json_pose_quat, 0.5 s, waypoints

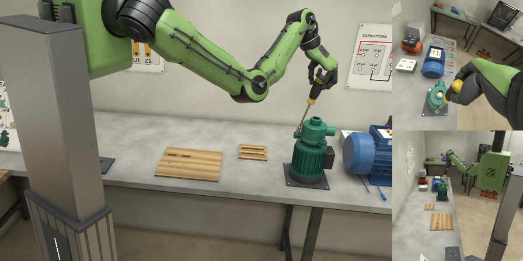R 598 -443 388, 19 16 -97, 14 -98 -13, 26, tips 15 26 124, 23 68 125, 6 65 125, -10 42 57. Base. Camera -530 -760 767, 72 52 -46, 60 -80 2
{"arm": {"position": [0.598, -0.443, 0.388], "rotation": [0.074, -0.990, -0.063, -0.102], "gripper": 0.026, "thumb": [0.015, 0.026, 0.124], "index": [0.023, 0.068, 0.125], "middle": [0.006, 0.065, 0.125], "ring": [-0.010, 0.042, 0.057]}, "base": [0.000, 0.000, 0.000]}

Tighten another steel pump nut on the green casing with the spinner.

{"arm": {"position": [0.600, -0.430, 0.388], "rotation": [0.062, -0.986, -0.082, -0.130], "gripper": 0.011, "thumb": [0.016, 0.036, 0.121], "index": [0.023, 0.062, 0.124], "middle": [0.006, 0.061, 0.123], "ring": [-0.010, 0.043, 0.056]}}
